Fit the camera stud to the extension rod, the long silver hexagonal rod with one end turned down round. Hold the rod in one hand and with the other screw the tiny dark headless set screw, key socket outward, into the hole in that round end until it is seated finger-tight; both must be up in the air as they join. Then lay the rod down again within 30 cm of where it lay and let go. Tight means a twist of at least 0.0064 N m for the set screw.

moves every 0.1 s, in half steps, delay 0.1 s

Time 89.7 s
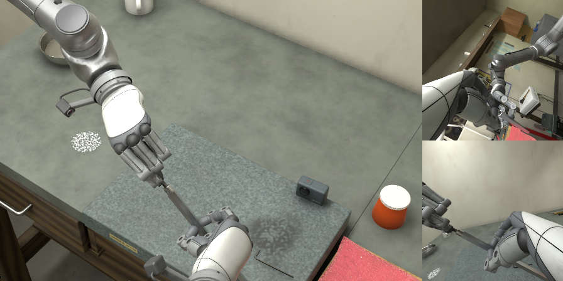C546 R498698398460559570576479562000t518541623i519562624m507549567r489546560e447725296 L484681407559572464490551586000t518457622i520442623m507452568r489454560e384633492

Rt501529482 Lt501496499i500503499
Rt501529482 Lt500501500i500499500m500500501r500501500
Rt501530482 Lm500500501r500501500
Rt501530482 Lt500501500i500499500
Rt501529482 Lt500501500i500499500
Rt501529482 Lt500502500i500498500
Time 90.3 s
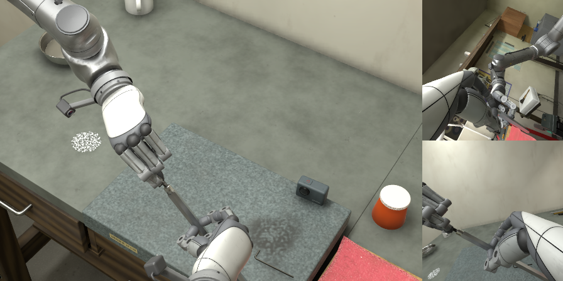C546 R498698398460559570576479562000t518541623i519562624m507549567r489546560e447725296 L485681407559572464490551585000t518458622i520440623m507452569r489454560e384633492

Rt501529482 Lt499506500i499494500m500500501r500500501
Rt501530482 Lt498509500i498491500m500501506r500501505
Rt501530482 Lt498510500i498490500m500500506r501503507
Rt501529482 Lm500500507r500502507
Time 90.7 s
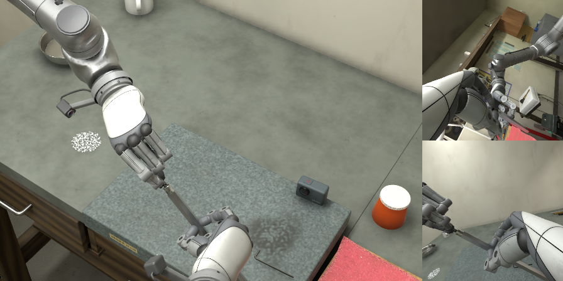C546 R498698398460559570576479562000t518541623i519562624m507549567r489546560e447725296 L485681407559572464490551585009t517467622i518431623m507452573r489456565e384633492

Rt501529482 Lm500501506r500501506
Rt501529482 Lt500501500
Rt501530482 Lm500500503
Rt501530482
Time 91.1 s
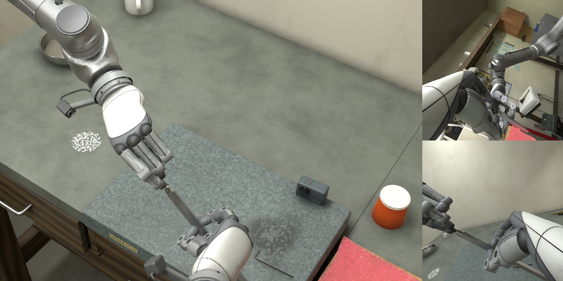C546 R498698398460559570576479562000t518541623i519562624m507549567r489546560e447725296 L485681407559572464490551585013t516470622i518428623m507453580r489457571e384633492

Rt501529482 L495496503498498502500
Rt501529482 L493494505493492505500
Rt501529482 L493492505484480509500
Rt501530482 L491492504473468515500
Rt501530482 L491492503462454521500
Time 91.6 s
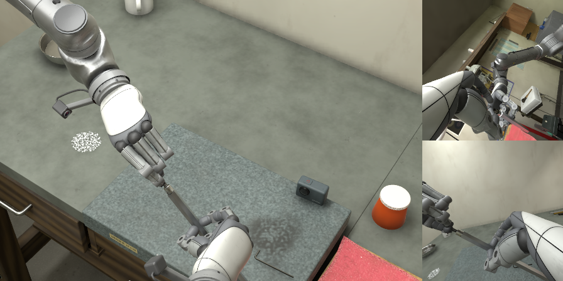C546 R498698398460559570576479562000t518541623i519562624m507549567r489546560e447725296 L484681408559572464479557579014t516470622i518428623m507453580r489457571e382633494

Rt501529482 L493494503452442530500
Rt501529482 L493498503443432534500
Rt501529482 L495500503438424538500
Rt501529482 L497500506436420539500e544524492
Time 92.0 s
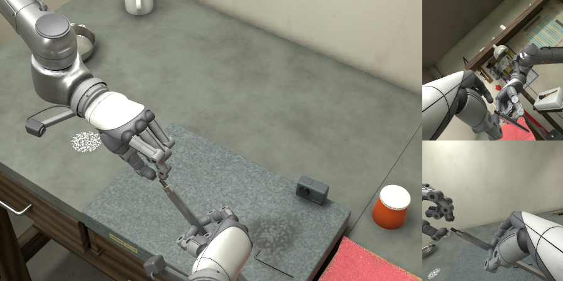C546 R498698398460559570576479562000t518541623i519562624m507549567r489546560e447725296 L483680408559572464438569537014t516470622i518428623m507453580r489457571e387641502

Rt501529482 L496498499436420539500
Rt501529482 L495496495436420539500e529482432
Rt501529482 L496496497436420539500
Rt501529482 L498496500436418539500
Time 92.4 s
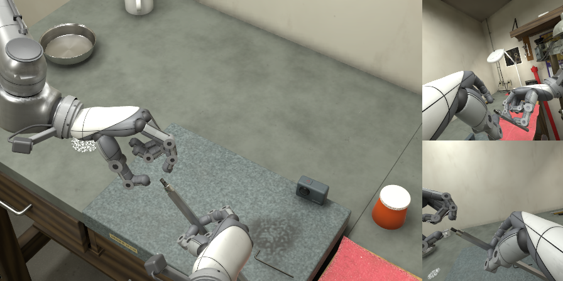C546 R498698398460559570576479562000t518541623i519562624m507549567r489546560e448725296 L483680408558572463419547465014t516470622i518428623m507453580r489457571e393639491

Rt501529482 L498498500436418539500
Rt501529482 L498498500436420539500
Rt501529482 L498498500436420539500e536506435
Rt501529482 L500496500436420541500
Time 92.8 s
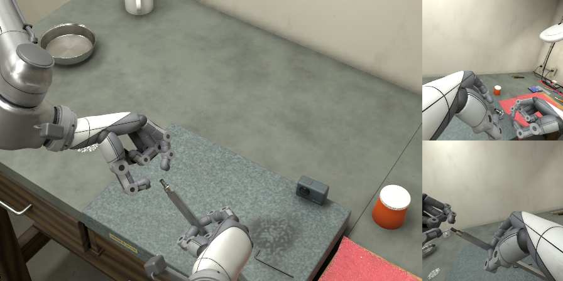C546 R498698398460559570576479562000t518541623i519562624m507549567r489546560e448725297 L483680408559572463450497414014t516470622i518428623m507453580r489457571e399639478

Rt501530482 L500494500436420541500
Rt501530482 L500496500436420539500
Rt501529482 L502498500434420539500
Rt501529482 L502498500434420539500
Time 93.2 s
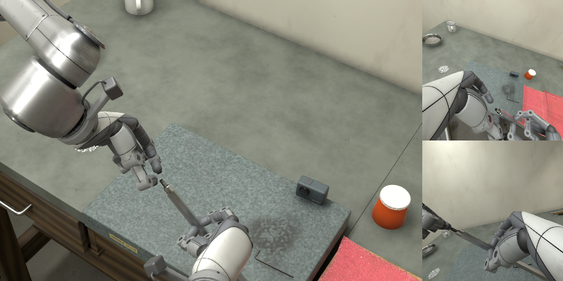C546 R498698398460559570576479562000t518541623i519562624m507549567r489546560e447725296 L482680407559572464511449415014t516470622i518428623m507453580r489457571e407644471

Rt501529482 L502498502434420539500
Rt501529482 L502496502434420539500
Rt501529482 L501496504434420539500
Rt501529482 L501498504434420539500
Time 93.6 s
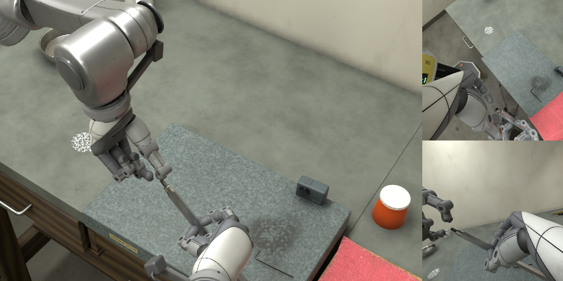C546 R498698398460559570576479562000t518541623i519562624m507549567r489546560e447725296 L483680407559572464565431468014t516470622i518428623m507453580r489457571e415653473

Rt501529482 L503498505432420538500e520546559
Rt501529482 L504498503432420538500
Rt501529482 L501498504432420540500
Rt501529482 L499498504432420540500
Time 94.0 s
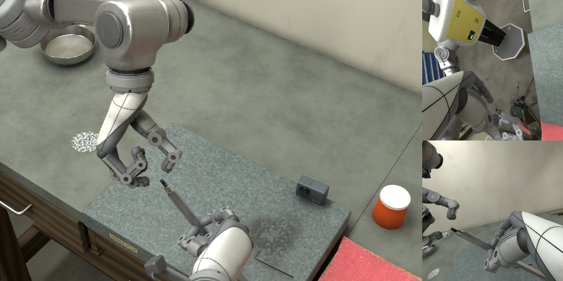C546 R498698398460559570576479562000t518541623i519562624m507549567r489546560e447725296 L483680407559572464580455540014t516470622i518428623m507453580r489457571e416661488

Rt501529482 L501498504432420538500
Rt501529482 L502500502434422537500
Rt501529482 L502502502437426535500
Rt501529482 L504504501446436531500
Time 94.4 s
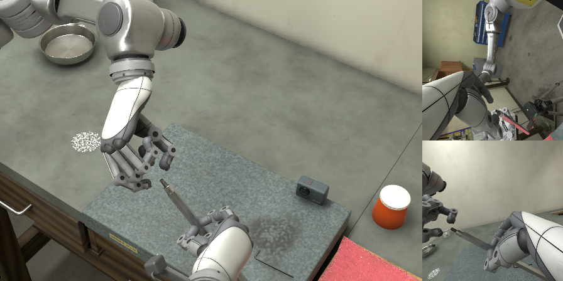C546 R498698399460559570576479562000t518541623i519562624m507549567r489546560e447725296 L483680408559573464547505588014t516470622i518428623m507453580r489457571e411670507

Rt501529482 L504504501455448524500
Rt501529482 L504504499467462516500
Rt501529482 L504504499478474510500
Rt501529482 L504502499489486504500
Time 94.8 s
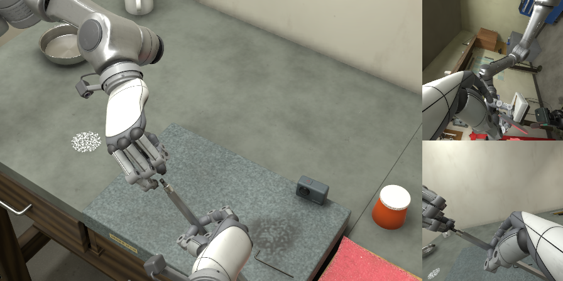C546 R498698399460559570576479562000t518541623i519562624m507549567r489546560e447725296 L484681407559572464512536592014t516470622i518428623m507453580r489457571e406671513

Rt501529482
Rt501529482
Rt501529482
Rt501529482
Rt501529483 Lt500497500i500503500
Rt501529483 L496498501500500500500t501496500i500505500
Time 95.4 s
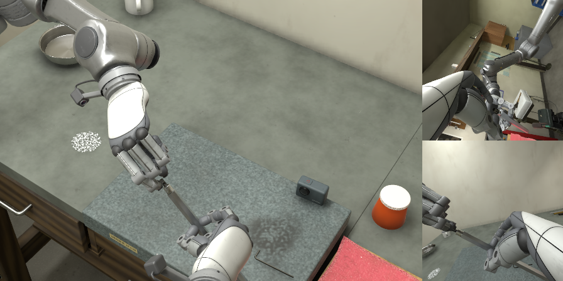C546 R498698399460559570576479562000t518541623i519562624m507549567r489546560e447725296 L485681407559572464508539592013t516470622i518428623m507453580r489457571e406671514

Rt501529482 Lt500495500
Rt501529482 Lt501496500i501505500
Rt501529482 Lt501496500i501505500
Rt501529482 Lt501496500i501505500
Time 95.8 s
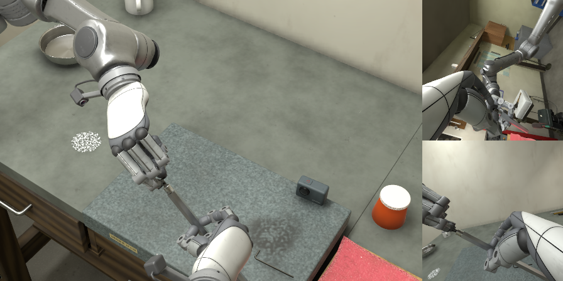C546 R498698399460559570576479562000t518541623i519562624m507549567r489546560e447725296 L485681407559572464508539592004t517464622i519435624m507453580r489457571e406671514

Rt501529482 Lt501496500i500505500
Rt501529482 Lt501496500i500505500
Rt501529482 Lt500496500i500505500
Rt501529482 Lt501496500i501505500
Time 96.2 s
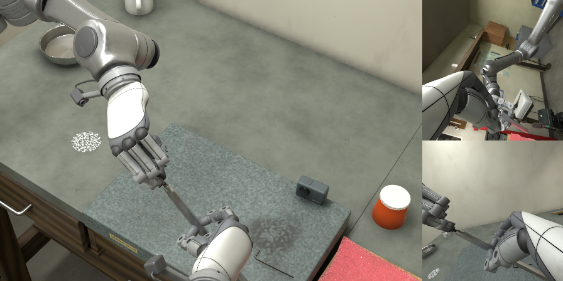C546 R498698398460559570576479562000t518541623i519562624m507549567r489546560e447725296 L485681407559572464508539592000t518460622i519440624m507453580r489457571e406671514

Rt501529482 Lt500501500i500502500
Rt501529482 L498500502t500498499i500503498m500500499
Rt501529482 L498500502502502498500t501496498i501504497m500500497r500499498
Rt501529483 L498500502505506497500m500500496r500500497
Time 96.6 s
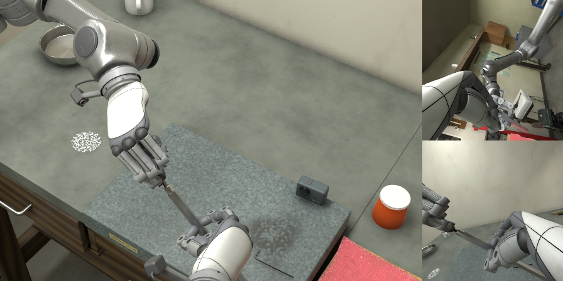C546 R498698398460559570576479562000t518541623i519562624m507549567r489546560e447725296 L485681407559572464509539592000t518459622i519443623m507453579r489457570e406671514

Rt501529483 L498498500511514494500t500495499r500500497
Rt501529482 L498500500518522489500m500500497r500500497
Rt501529482 L498500500528532483500m500500497r500499497
Rt501529482 L498500500535542478500m500500497
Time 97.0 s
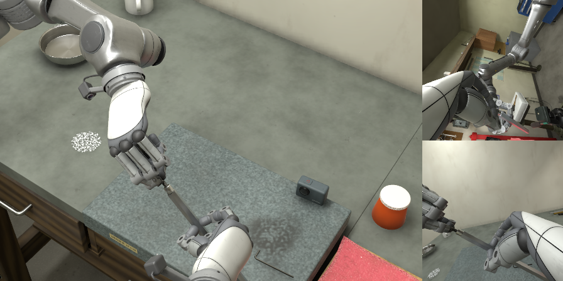C546 R498698398460559570576479562000t518541623i519562624m507549567r489546560e447725296 L485681407559572464525526593000t518458622i520442623m507452575r489456566e409672511

Rt501529482 L498498500543552475500e533488443
Rt501529482 L498498498550560472500
Rt501529482 L496498497552564469500
Rt501529482 L496500497553564467500
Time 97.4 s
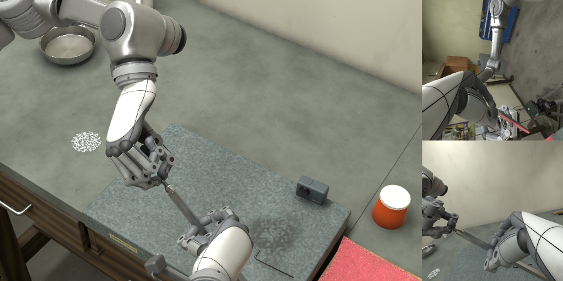C546 R498698398460559570576479562000t518541623i519562624m507549567r489546560e447725296 L485681407559572463563488577000t518458622i520442623m507453573r489456565e415668498

Rt501529482 L498500500555564467500
Rt501529482 L498498500555564467500
Rt501529482 L496500499555564467500
Rt501529483 L496500499555564467500
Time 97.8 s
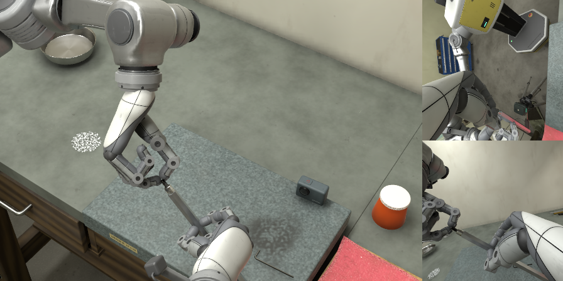C546 R498698398460559570576479562000t518541623i519562624m507549567r489546560e447725296 L485681407559572463581449530000t518458622i520442623m507453573r489456565e418661482

Rt501529482 L496500499557564468500
Rt501529482 L496500499555564465500
Rt501530482 L498500502555564465500
Rt501530482 L497500504555564467500
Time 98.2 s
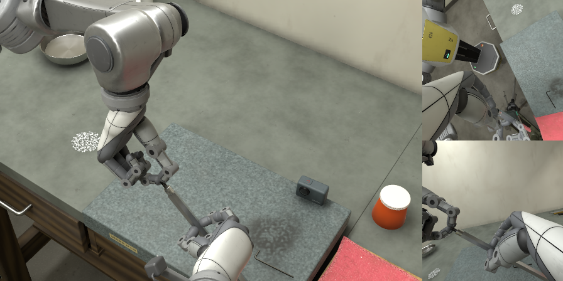C546 R498698398460559570576479562000t518541623i519562624m507549567r489546560e447725296 L484681407559572463566431471000t518458622i520442623m507453573r489456565e415653472

Rt501529482 L498500502555564467500e475462471
Rt501529482 L496500501555564467500
Rt501529482 L496500501555564465500
Rt501530482 L498500502555564465500
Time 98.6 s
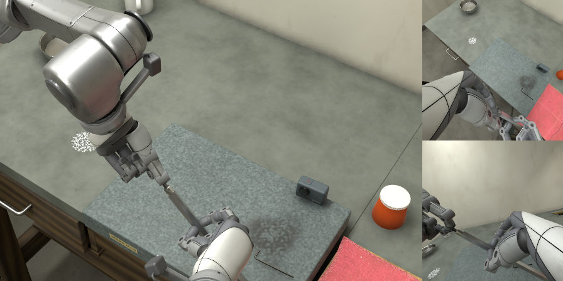C546 R498698398460559570576479562000t518541623i519562624m507549567r489546560e447725296 L484681407559572463525441423000t518458622i520442623m507453573r489456565e409645469

Rt501530482 L498500502555564467500
Rt501529482 L498500502553564467500
Rt501529482 L497500504553564467500
Rt501529482 L497500504553564467500
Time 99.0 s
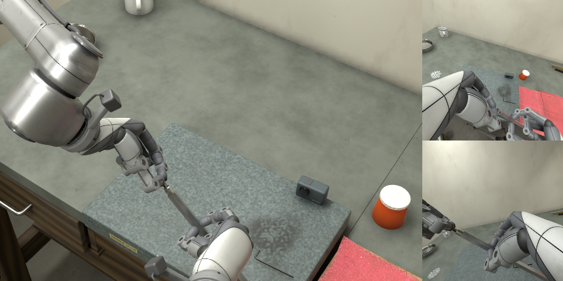C546 R498698398460559570576479562000t518541623i519562624m507549567r489546560e448725296 L484681407559572464474475407000t518458622i520442623m507453573r489456565e403640473

Rt501529482 L498500502553564467500
Rt501529482 L498500502553564467500
Rt501529482 L498500502553564467500
Rt501529482 L498500502553564467500e477500549
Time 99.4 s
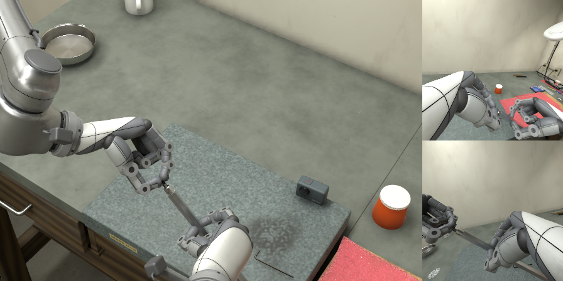C546 R498698398460559570576479562000t518541623i519562624m507549567r489546560e448725296 L485681407559572464433519428000t518458622i520442623m507453573r489456565e397638482

Rt501529482 L498500502552564469500
Rt501529482 L498500502550564469500
Rt501530482 L498500502550564469500
Rt501530482 L499500504551566467500e486518556
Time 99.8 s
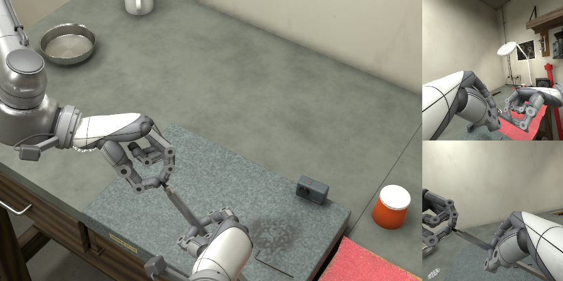C546 R498698398460559570576479562000t518541623i519562624m507549567r489546560e447725296 L484681407559573465419555478000t518458622i520442623m507453573r489456565e393640493

Rt501530482 L499500504551566467500
Rt501529482 L498502502550566469500t501496498i500503499r500499499
Rt501529482 L498500502550564469500
Rt501530482 L500498502551564467500
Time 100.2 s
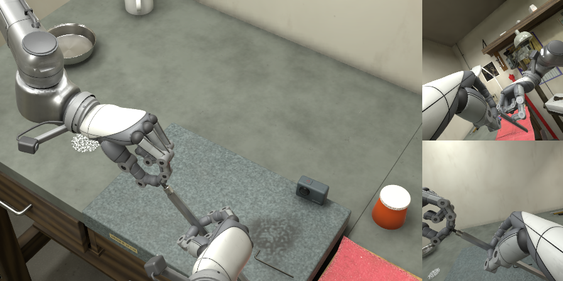C546 R498698399460559570576479562000t518541623i519562624m507549567r489546560e447725296 L485682407559572465438569538000t518458622i520442623m507453573r489455564e388641501

Rt501530482 L500498500548562470500
Rt501529482 L500498500543556473500
Rt501529482 L500498502536546478500
Rt501529482 L500500502530536483500
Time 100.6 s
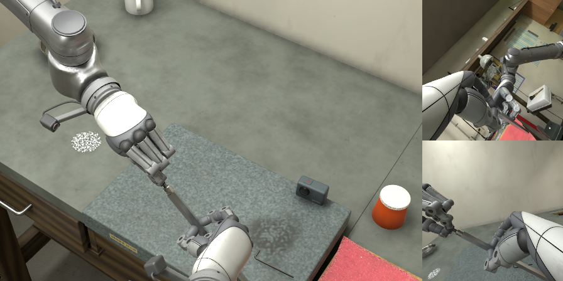C546 R498698398460559570576479562000t518541623i519562624m507549567r489546560e447725296 L484681407559572464475559577000t518458621i519442623m507453573r489455564e383633493

Rt501529482 L501498504521526487500
Rt501529482 L500498502514518492500
Rt501529482 L500498502507508495500e511506496
Rt501529483 L498498500502502498500
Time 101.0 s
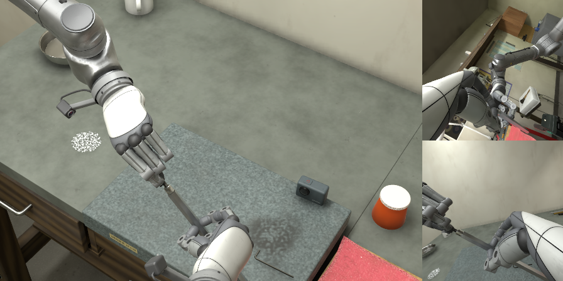C546 R498698398460559570576479562000t518541623i519562624m507549567r489546560e447725296 L485682407559572464490551586000t518458621i519442623m507453573r489455564e384633490

Rt501529483
Rt501529482
Rt501529482 L498500502500500500500
Rt501529482 Lt501498500i500501500
Rt501529483 Lt500501500i500499500
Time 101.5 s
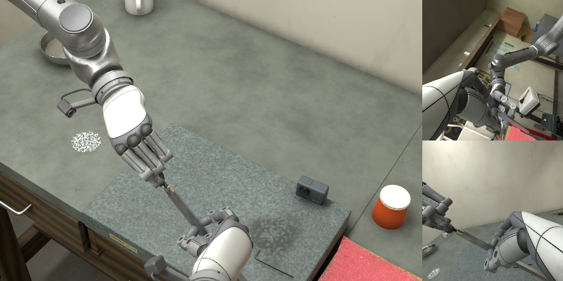C546 R498698398460559570576479562000t518541623i519562624m507549567r489546560e447725296 L485682407559572464490550586000t518458621i519442623m507453573r489455564e384633491

Rt501529483
Rt501529482 Lt500501500i500499500
Rt500529482 Lt500501500i500499500
Rt500529483 Lt500502500i500498500
Rt500529483 Lt499506500i499493500m500500501r500500501
Rt500529483 Lt498510500i498490500m500501503r500501504
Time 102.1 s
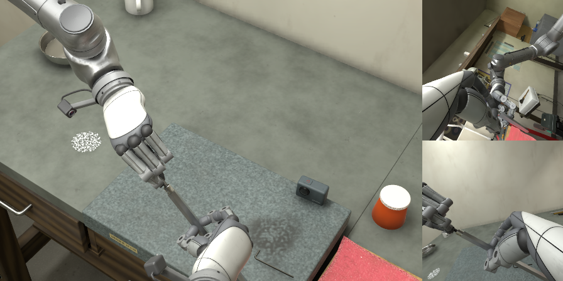C546 R498698398460559570576479562000t518541623i519562624m507549567r489546560e447725296 L485682407559572464490551586000t518460621i520440623m507453573r489455564e384633490

Rt500529483 Lt498509500i498490500m500501504r500501505
Rt500529483 Lt499505501m500501504r500501505
Rt500529482 Lm500499504r500501503
Rt500530482
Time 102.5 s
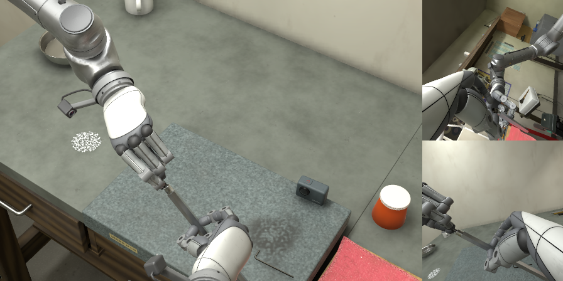C546 R498698398460559570576479562000t518541623i519562624m507549567r489546560e447725296 L485682407559572464490551586012t516470622i518428623m507454577r489456570e384633490

Rt500530483
Rt500529483
Rt500529483 L495496503498496502500
Rt500530483 L493494503493492505500
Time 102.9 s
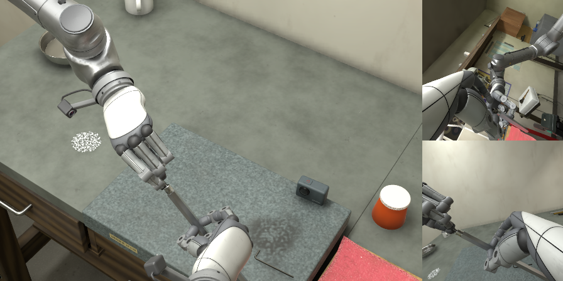C546 R498698398460559570576479562000t518541623i519562624m507549567r489546560e447725296 L485682407559572464490551586013t516470622i518428623m507453579r489457571e384633490

Rt500530482 L491492504484480509500
Rt500530482 L493490505473468515500r500500501
Rt500530482 L493492505462454521500m500500501
Rt500530483 L493494503452442528500
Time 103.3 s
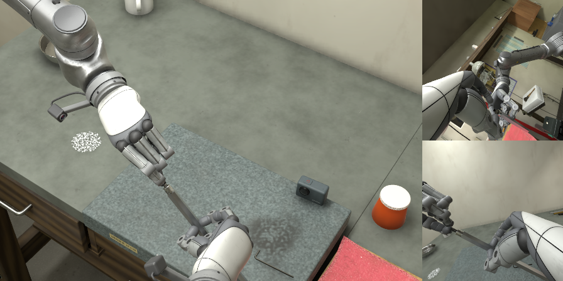C546 R498698398460559570576479562000t518541623i519562624m507549567r489546560e447725296 L484680407559572464471561574013t516470622i518428623m507453579r489457571e382634495

Rt500530483 L493498505443432534500e535552555
Rt500530483 L495500505438424538500
Rt500530482 L495498503436420539500e543522489
Rt500530482 L496498499436420539500
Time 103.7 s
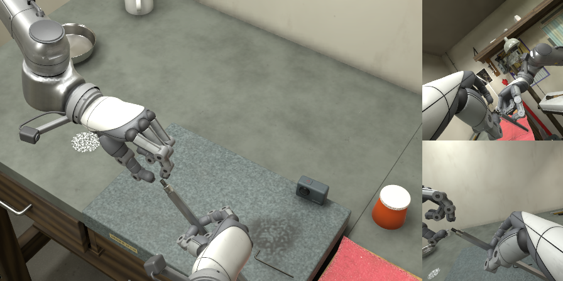C546 R498698399460559570576479562000t518541623i519562624m507549567r489546560e447725296 L484680408559573464429567520013t516470622i518428623m507453580r489457572e389641501

Rt500530482 L497496495436420539500
Rt500530483 L496496497436418539500e531482420
Rt500530483 L498498498436418539500
Rt500530483 L498498500436418539500
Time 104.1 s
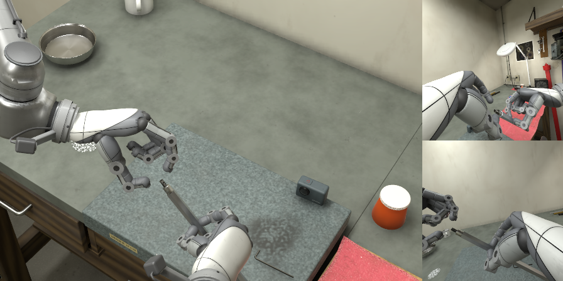C546 R498698398460559570576479562000t518541623i519562624m507549567r489546560e447725296 L483680408558572463422537449013t516470622i518428623m507453580r489457572e394638487

Rt500530483 L498498500436418539500
Rt500530482 L498498500436418539500
Rt500530482 L500498500436420539500e539516442
Rt500530482 L500496498434420539500
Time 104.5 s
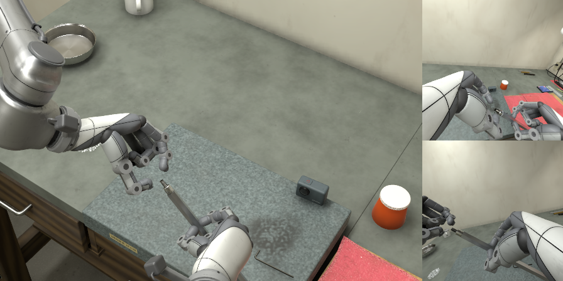C546 R498698398460559570576479562000t518541623i519562624m507549567r489546560e448725296 L483680408559572464464484408013t516470622i518428623m507453580r489457572e401639475

Rt500530483 L500496500434420539500
Rt500530483 L502496500434420541500
Rt500530483 L502496500434420541500
Rt500530482 L502498502434420539500
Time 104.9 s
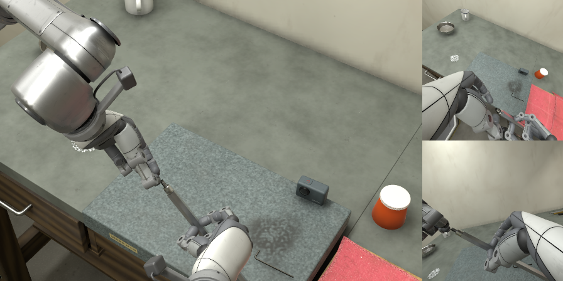C546 R498698398460559570576479562000t518541623i519562624m507549567r489546560e448725296 L483680407559572464527440424013t516470622i518428623m507453580r489457572e410646470

Rt500530482 L502498502434420539500
Rt500530483 L501498504434420539500
Rt500530483 L501498504434418539500
Rt500530483 L503498505434418539500e518546556
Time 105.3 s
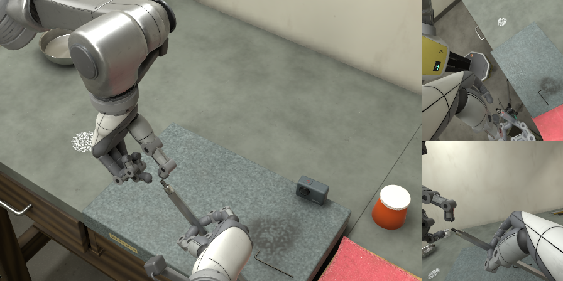C546 R498698398460559570576479562000t518541623i519562624m507549567r489546560e447725296 L483680407559573464573433486013t516470622i518428623m507453580r489457572e416655475

Rt500530482 L502498502432420538500
Rt500530482 L501498504432420538500
Rt500530483 L501498504432418538500
Rt500530483 L501498504432418538500
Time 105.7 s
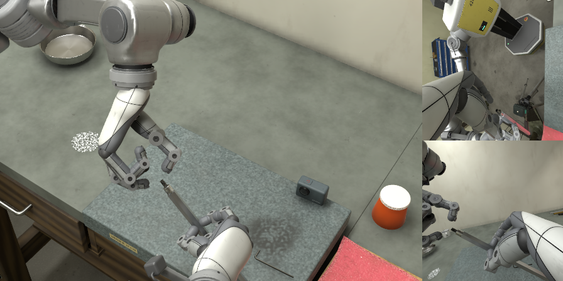C546 R498698398460559570576479562000t518541623i519562624m507549567r489546560e447725296 L483680407559573465575466556013t516470622i518428623m507453580r489457572e416664492

Rt500530483 L502500502434422537500
Rt500530482 L504502503437426535500
Rt500530482 L504504501444436530500
Rt500530483 L504504499453448524500
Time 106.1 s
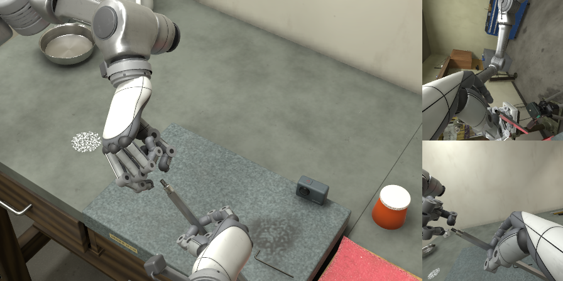C546 R498698399460559570576479562000t518541623i519562624m507549567r489546560e447725296 L484680408559573465535516592013t516470622i518428623m507453580r489457572e409670509

Rt500530483 L504504499467462516500
Rt500530483 L504504499480476511500
Rt500530482 L502502498489486504500
Rt500530482
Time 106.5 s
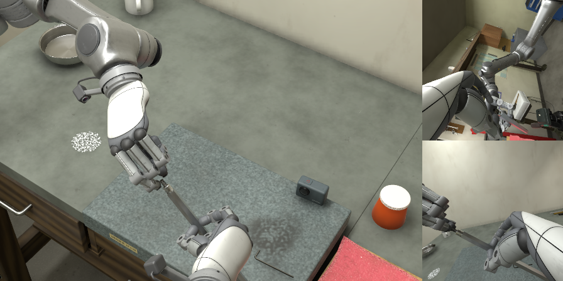C546 R498698399460559570576479562000t518541623i519562624m507549567r489546560e447725296 L485681407558573464509538592013t516470622i518428623m507453580r489457572e406671513

Rt500530483
Rt500530483 L498498502
Rt500530483 Lt500499500
Rt500530482 Lt501496500i501503501
Rt500530482 L496500501t501495500i501504501
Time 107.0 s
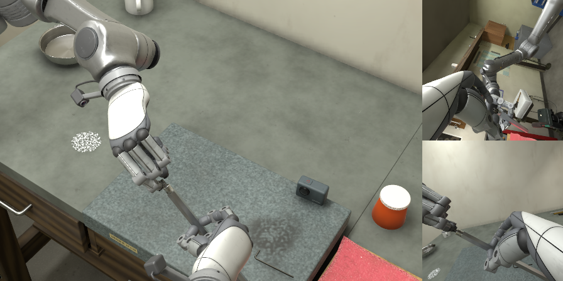C546 R498698399460559570576479562000t518541623i519562624m507549567r489546560e447725296 L485682407559572464508539592013t516469622i518428623m507453580r489457572e406671513

Rt500530483 Lt501495500i501505500
Rt500530483 Lt501495500i500506500
Rt500530483 Lt501495500i500506500
Rt500530483 Lt501495500i500505500
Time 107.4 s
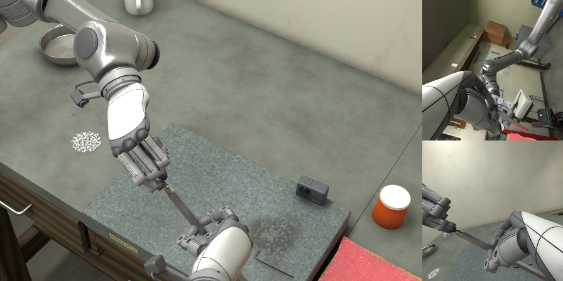C546 R498698399460559570576479562000t518541623i519562624m507549567r489546560e447725296 L485682407559572464508539592003t517463623i519435624m507453580r489457572e406671514

Rt500530483 Lt501495500i501506500
Rt500530482 Lt501495500i501506500
Rt500530482 Lt501495500i501506500
Rt500530483 Lt500498499i500502498r500500499
